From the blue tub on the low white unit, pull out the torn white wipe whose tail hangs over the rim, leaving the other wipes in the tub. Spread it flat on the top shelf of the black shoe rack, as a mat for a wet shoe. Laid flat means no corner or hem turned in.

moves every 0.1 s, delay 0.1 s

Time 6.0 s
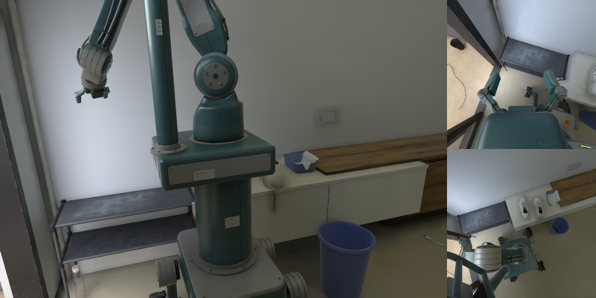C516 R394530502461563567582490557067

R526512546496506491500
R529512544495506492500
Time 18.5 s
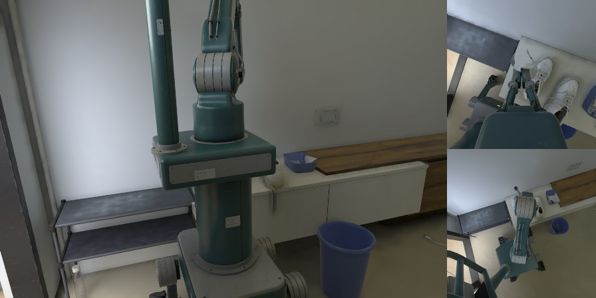C516 R485555587455577545575505566000

R449506487499493502500
R449506486499494502500
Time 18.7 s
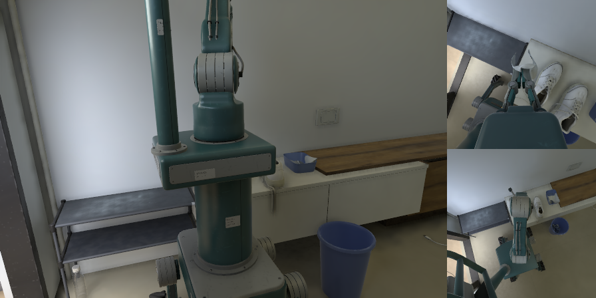C516 R474557584452577542571506570000

R450507487499494501500
R449508487498494501500
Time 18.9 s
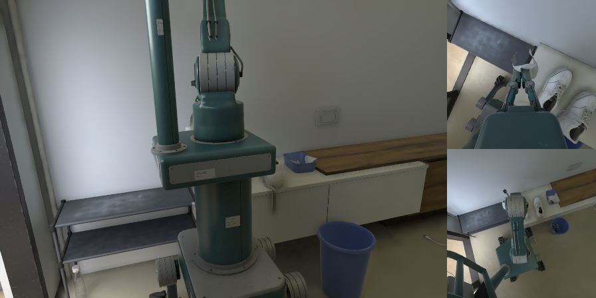C516 R460559581449577538567508574000

R450509487498494501500
R450509488499494501500
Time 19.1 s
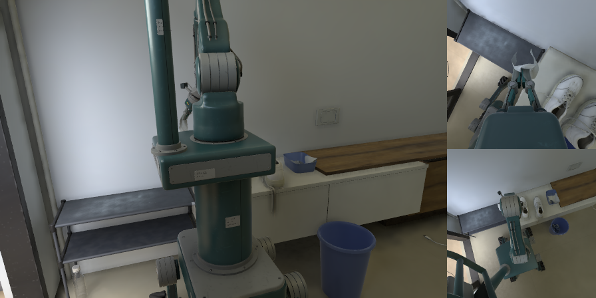C516 R448562579447578535564509576000

R450510488499494501500
R451511488498494501500
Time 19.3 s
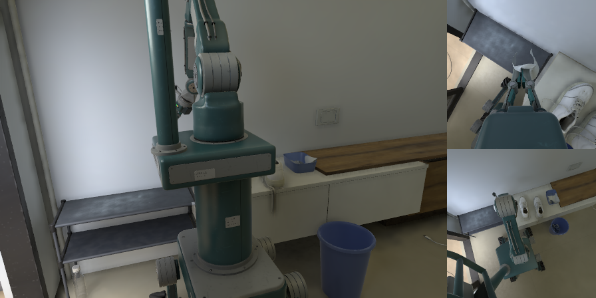C516 R440563577446578533561510578000

R451512487498494501500
R451513488498494502500
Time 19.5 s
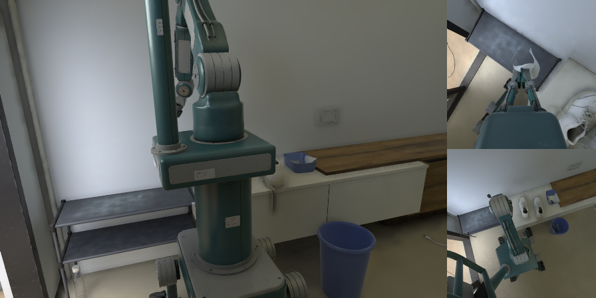C516 R426567574444578528557512581000

R451513488498495502500
R451513488498495501500
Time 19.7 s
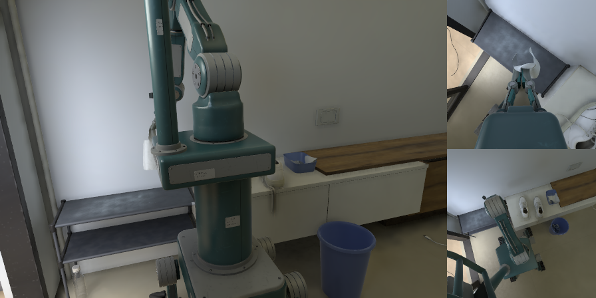C516 R415570572442578525554514583000

R451512488498495501500
R452512488498495501500
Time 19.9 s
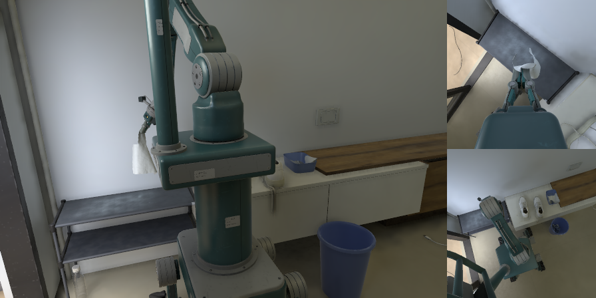C516 R407573570441578522551515585000

R452512488498494501500
R451512488498494502500
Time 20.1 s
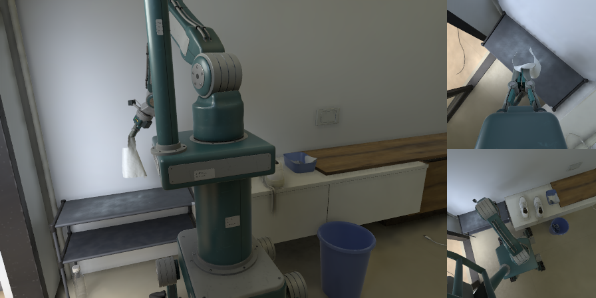C516 R393577567440578517546517587000

R452512488498495502500
R452513489498495501500
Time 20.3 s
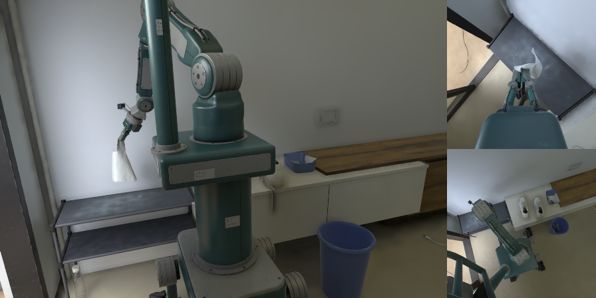C516 R382580565438577513543519588000

R452513489498495501500
R451512489498495501500
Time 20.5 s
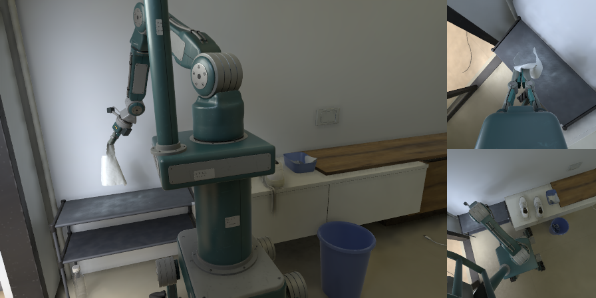C516 R371583562438578510539520590000

R451511489498495501500
R452512489498495502500
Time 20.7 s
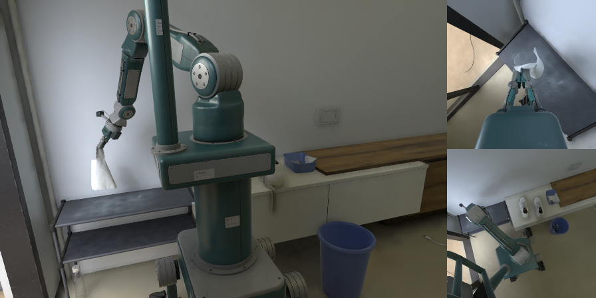C516 R360586560437577506535522591000

R454511489499495502500
R457510490499495501500
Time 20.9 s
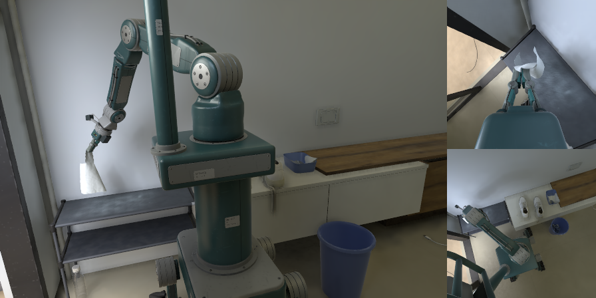C516 R350590558436577502532523592000

R463508492499496501500
R471507494499497501500
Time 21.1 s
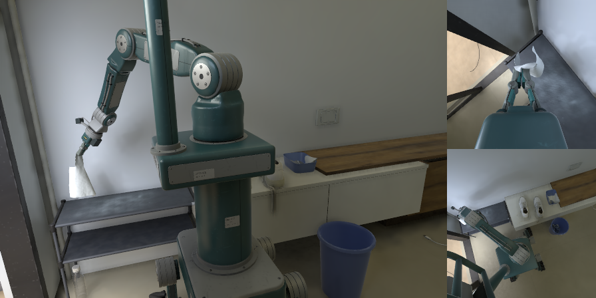C516 R343592556436577500529524593000

R479504496499498501500
R486502497499498501500
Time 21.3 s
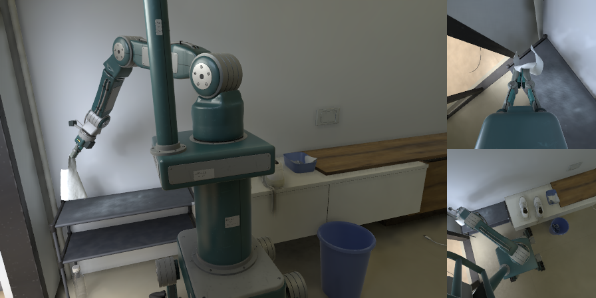C516 R336594555436577498527525593000

R493500498
hold
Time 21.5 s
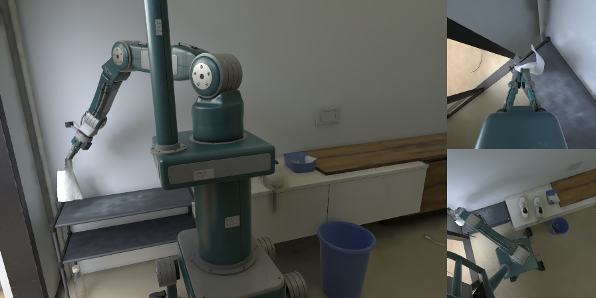C516 R334594555435576497526526593000

hold
hold
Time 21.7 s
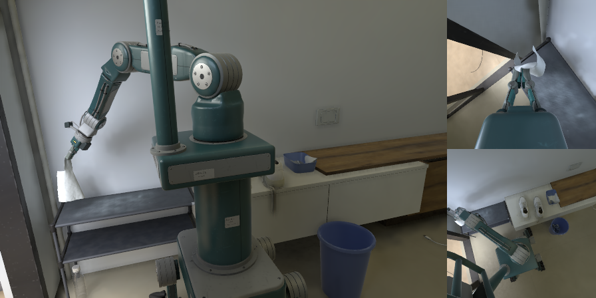C516 R333594555435576497526526593000

hold
R502497500
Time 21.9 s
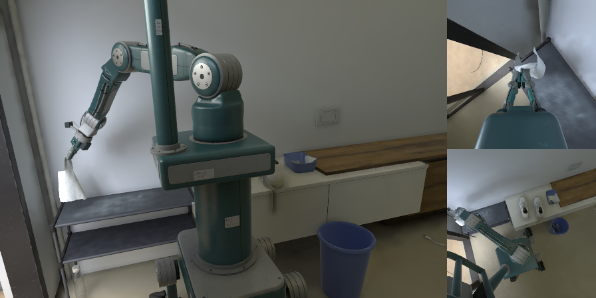C516 R334594555435576497526526593000

R503497500
hold
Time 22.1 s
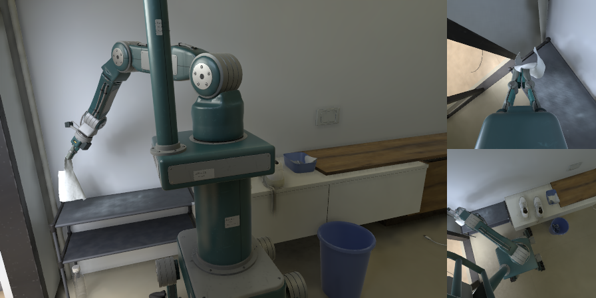C516 R334594555435576497526526593000

hold
hold
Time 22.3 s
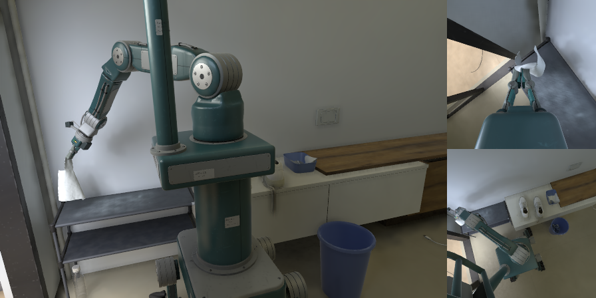C516 R334594555435576497526526593000

hold
hold
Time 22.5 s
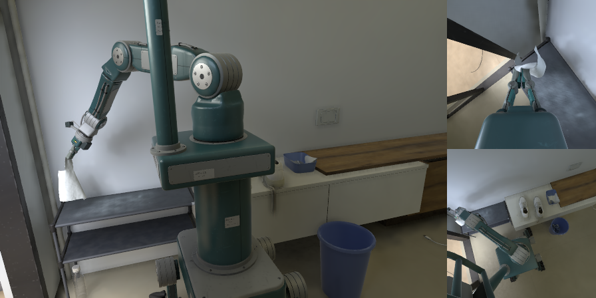C516 R334594555435576497526526593000

hold
hold
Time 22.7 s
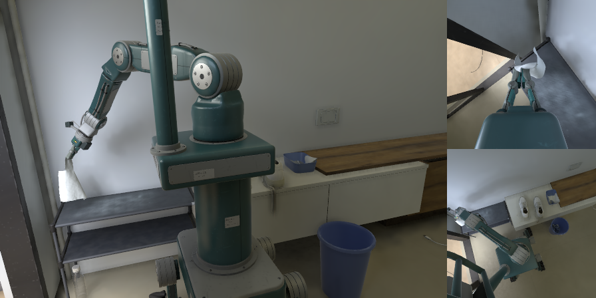C516 R334594555435576497526526593000

hold
hold
